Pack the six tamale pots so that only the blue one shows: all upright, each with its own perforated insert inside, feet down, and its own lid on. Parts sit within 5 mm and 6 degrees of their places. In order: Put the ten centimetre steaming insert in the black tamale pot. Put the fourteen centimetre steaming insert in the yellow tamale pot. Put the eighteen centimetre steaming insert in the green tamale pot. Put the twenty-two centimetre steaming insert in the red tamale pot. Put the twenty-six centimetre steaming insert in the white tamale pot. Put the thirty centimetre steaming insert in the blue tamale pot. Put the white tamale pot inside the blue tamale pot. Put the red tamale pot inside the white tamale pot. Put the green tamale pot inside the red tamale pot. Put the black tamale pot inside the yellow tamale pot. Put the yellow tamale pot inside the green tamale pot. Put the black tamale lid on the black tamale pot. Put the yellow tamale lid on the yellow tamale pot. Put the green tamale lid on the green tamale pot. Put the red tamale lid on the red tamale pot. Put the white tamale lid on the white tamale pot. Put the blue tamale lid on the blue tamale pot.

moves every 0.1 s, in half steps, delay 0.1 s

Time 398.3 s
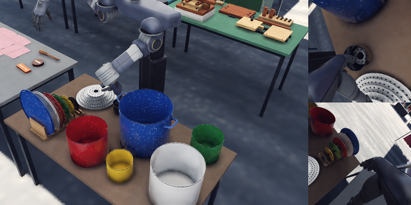C540 R346710674504599514472514405096t515488623i521606624m504606625r487607622l472604602e394686746 L442809632454582535419445521096t515512623i520381618m504380623r490459567l479461560e453717557

L435460553494502500500
L427472560494500500500e451490568
L426484564494500500500e454496576
L424494565494500500500e460506584
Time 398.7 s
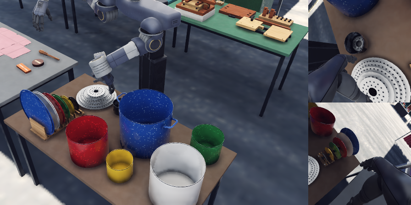C540 R346710674504599514472514405096t515488623i521606624m504606625r487607622l472604602e394686746 L427801644455584532419447524096t515512623i520381618m504380623r490459567l479461560e443713567

L423504564494500500500e466508589
L426514561494500500500e473510591
L432522559494502500500
L437530553494502500500
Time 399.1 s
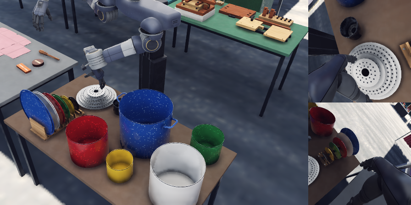C540 R346710674504599514472514405096t515488623i521606624m504606625r487607622l472604602e394686746 L410803658456586527418449527096t515512623i520381618m504380623r490459567l479461560e436714587

L456532535
L474530519499500501500
L490518507
L500506500
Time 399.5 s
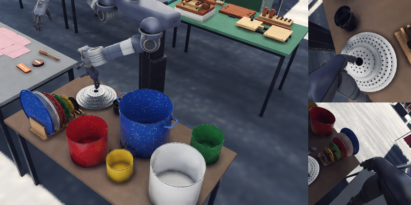C540 R346710674504599514472514405096t515488623i521606624m504606625r487607622l472604602e394686746 L401809665457587526418451529096t515512623i520381618m504380623r490459567l479461560e435719602

hold
hold
Lt500494501i500511505m500507501r500502495l500501495
Lt498488502i501510505
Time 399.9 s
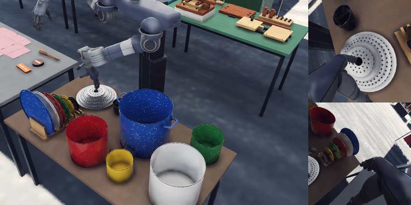C540 R346710674504599514472514405096t515488623i521606624m504606625r487607622l472604602e394686746 L401810665457586526418450529096t515512623i520381618m504380623r490459566l479461560e435720602

Lt498474503i502506503r500502495l501501495
Lt498469502i502500500r500501496
Lt501466498r500501497
Lt504466493
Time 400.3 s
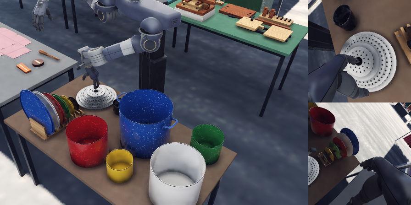C540 R346710674504599514472514405096t515488623i521606624m504606625r487607622l472604602e394686746 L401810665457586526418450529080t513483627i522389622m504387624r490462560l479462554e435720602

Lt505468490i500499500
Lt506470486
Lt505475485
Lt505479484
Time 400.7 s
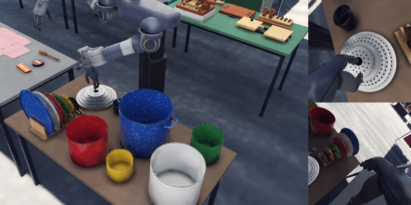C540 R346710674504599514472514405096t515488623i521606624m504606625r487607622l472604602e394686746 L401810665457586526418450529040t519442614i522388622m504387624r490462559l479463554e435720602

Lt504486489
Lt502492494
L503500500
L503512500500498500500
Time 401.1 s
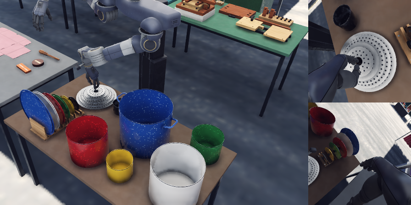C540 R346710674504599514472514405096t515488623i521606624m504606625r487607622l472604602e394686746 L401810665457586526418450529023t523425601i522388622m504387624r490462559l479463554e435720602

L503522500
L503524500
L504522499
L503522497e502506511
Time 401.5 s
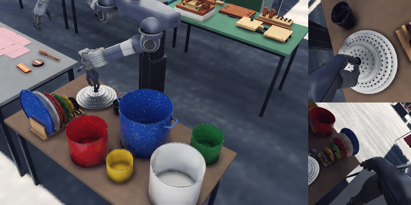C540 R346710674504599514472514405096t515488623i521606624m504606625r487607622l472604602e394686746 L402814665457586525418451528022t523424601i522388622m504387624r490462559l479463554e436722604

L501520499
L503512500
hold
hold
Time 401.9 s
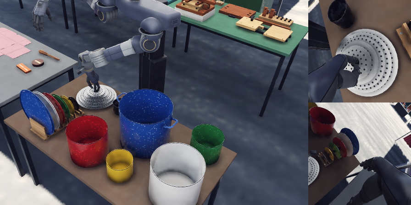C540 R346710674504599514472514405096t515488623i521606624m504606625r487607622l472604602e394686746 L402818665457586525418450528022t523424601i522388622m504387624r490462559l479463554e437724606

Li501492496m500505501
Li502495497m499508502
Li502495497m500506502
Li501494496m500501500
Li502491495m500497499
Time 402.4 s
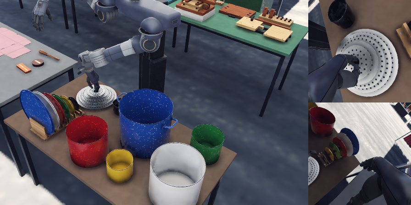C540 R346710674504599514472514405096t515488623i521606624m504606625r487607622l472604602e394686746 L402818665457586525418451528021t523424601i523384619m504393626r490462559l479463554e437724606

Li502489493m499495498
Li503489492m499496498
Li504491494m498499500
Li505490492m497504502
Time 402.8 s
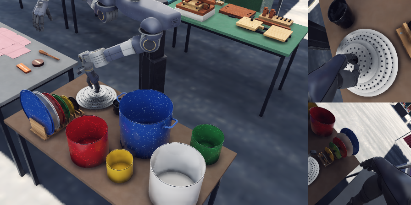C540 R346710674504599514472514405096t515488623i521606624m504606625r487607622l472604602e394686746 L402818665456586525418450528030t523424601i524374613m505386623r490462559l479463554e437724606

Li505490491m497509504
Li506491492m496512504
Li506492492m496514503
Li508491491m495514503
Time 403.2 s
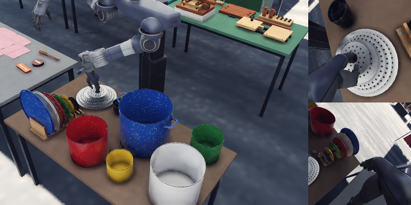C540 R346710674504599514472514405096t515488623i521606624m504606625r487607622l472604602e394686746 L402818665456586525418450528033t523424601i524368609m505386624r490462559l479463554e437724606

Li510492492m494514503
Li511491491m493515503
L503496500m493514502
L503480500
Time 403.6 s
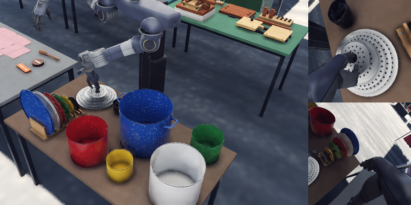C540 R346710674504599514472514405096t515488623i521606624m504606625r487607622l472604602e394686746 L402818665457587525418451528032t523424601i523368609m505388625r490462559l479463554e437724606

L500460497m494514502
L500448486500494500500m494514502
L499444473500488500500
L498442448499482501500e494464440
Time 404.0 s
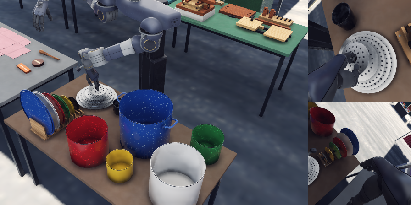C540 R346710674504599514472514405096t515488623i521606624m504606625r487607622l472604602e394686746 L401811664456586525417450526030t523424601i523369609m505390625r490462559l479463554e435720602

L495444425499474501500e498462425
L496448411500468500500e507466417
L498452404499466499500m493512503
L499456402497464500500m493511503
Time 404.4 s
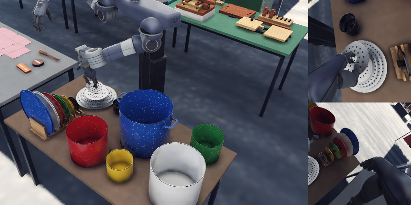C540 R346710674504599514472514405096t515488623i521606624m504606625r487607622l472604602e394686746 L400799649452586516414450511030t523424601i523369609m505390625r490462559l479463554e435713585

L502460402499464501500m493511503
L503462401499464501500e534474422
L506464401497462500500m494513502e538470426
L512468401499462499500e540476435
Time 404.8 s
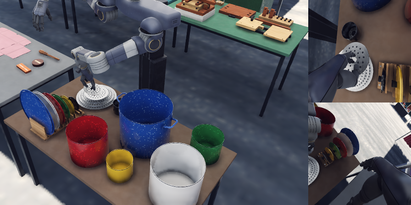C540 R346710674504599514472514405096t515488623i521606624m504606625r487607622l472604602e394686746 L400790626449586501415449488031t523424601i523369609m504389625r490462559l479463554e442707567

L513470403499462499500e547476434
L513470403497462500500m494513502e550478439
L517472404497462500500m494513502e554482444
L522472406499462501500e557476447
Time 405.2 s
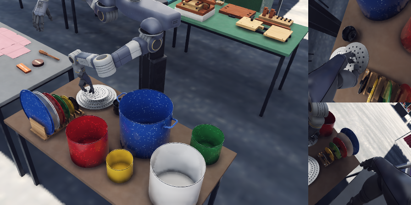C540 R346710674504599514472514405096t515488623i521606624m504606625r487607622l472604602e394686746 L402783604451586485421450464030t523424601i523369609m504390625r490462559l479463554e452702552

L526476407499462501500m494513502
L526476407497462500500
L527476409497462500500
L531478410497462500500e559480467
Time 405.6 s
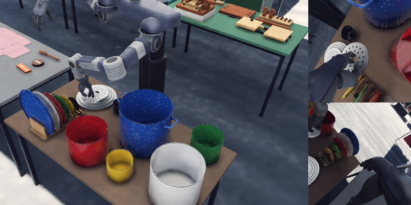C540 R346710674504599514472514405096t515488623i521606624m504606625r487607622l472604602e394686746 L407778583457586471435449444030t523424601i523369609m504390625r490462559l479463554e466697541

L534480411500462500500e560480471
L538480412500464500500e565482472
L543482414497464500500e566486477
L544484415497462500500e564490481
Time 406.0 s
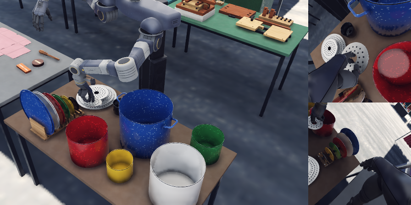C540 R346710674504599514472514405096t515488623i521606624m504606625r487607622l472604602e394686746 L414773563467585460453448428030t523424601i523369609m504390625r490462559l479463554e480693534

Re497498497 L545484417499462501500e563486485
L548486417499462501500m494512502e561484489
L552486418497462500500
L554486420497462500500
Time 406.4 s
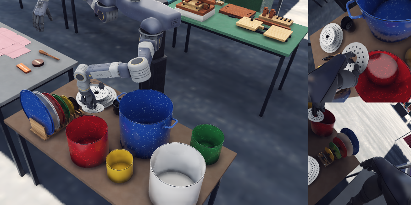C540 R346710674504599514472514405096t515488623i521606624m504606625r487607622l472604602e394686746 L424770544480585451476447419030t523424601i523369609m504390625r490462559l479463554e495690530

L555490421500462500500e558492498
L559492423500462500500e555490500
L562494423497464500500e555492503
L566496424497464500500e554498505
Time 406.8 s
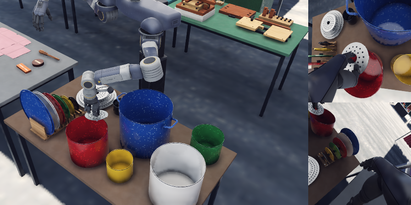C540 R346710674504599514472514405096t515488623i521606624m504606625r487607622l472604602e394686746 L437768526495584446500446416030t523424601i523369609m504390625r490462559l479463554e509688530

L568496426497462500500e549500506
L569500427499462501500e545500507
L572506430499462501500e544504509
L574510430497462500500m494511503e538508508
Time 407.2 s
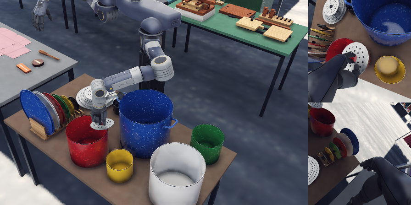C540 R346710674504599514472514405096t515488623i521606624m504606625r487607622l472604602e394686746 L452768509510584446524445420030t523424601i523369609m504390625r490462559l479463554e520688531

L577516433499464499500e536510510
L576526437500466500500e529516508
L568536444499468501500m494513502e521526505
L552546459497476500500e511528503
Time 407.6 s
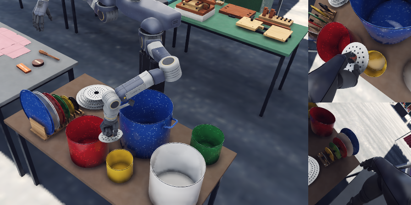C540 R346710674504599514472514405096t515488623i521606624m504606625r487607622l472604602e394686746 L469772495525583450545445430031t523424601i523369609m504389625r490462559l479463554e529690534

L535554476499486499500m494512502e501532501
L517562489500494500500m494512502e494540500
L506570497m494511502e489542500
L501560501499500501500m494511501e489536500
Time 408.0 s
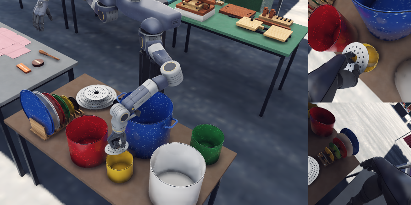C540 R346710673504599514472514405096t515488623i521606624m504606625r487607622l472604602e394686746 L477784488531583454554444437030t523424601i523369609m504390625r490462559l479463554e530697534

L500542503e487526498
L501522501
hold
Lm494511503
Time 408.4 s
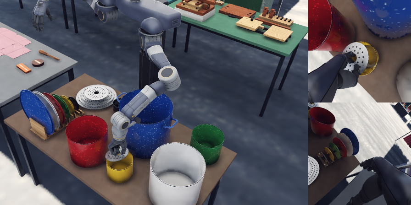C540 R346710673504599514472514405096t515488623i521606624m504606625r487607622l472604602e394686746 L477794488531583453554444437030t523424601i523368609m504390624r490462559l479463554e528703534

hold
L501498501m493510503
hold
L500498503m494512503
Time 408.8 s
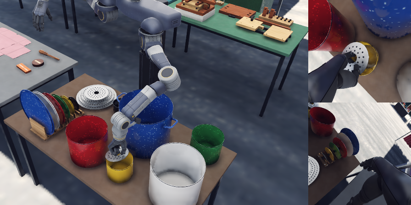C540 R346710674504599514472514405096t515488623i521606624m504606625r487607622l472604602e394686746 L477794488531583453554444437031t523424601i523368609m504389625r490462559l479463554e528703534

Lm494514502
hold
hold
Lm494514502
